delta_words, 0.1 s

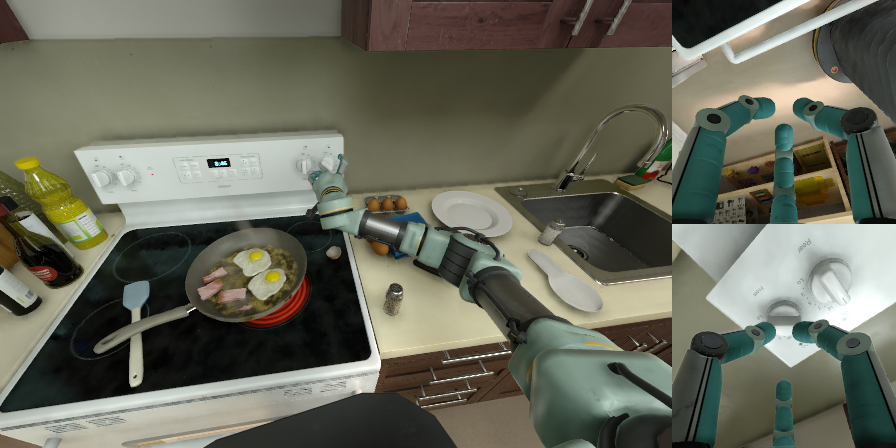R -29 391 691, -14 15 98, -33 -94 10, 52, tips 0 -17 147, 15 9 147, -58 33 147. L -439 362 77, 0 100 0, 96 0 27, 20, tips 0 18 147, 15 -9 147, -15 -9 147. Base. Head -15 40. Camera 648, 0 64 76, 100 0 0

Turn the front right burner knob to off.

R left 2 down 3 away 21 open 1t500500500i500500500m499501501 L right 0 tipaway 0 close 1t500500499i500500500m500500500 B500500500 E500500
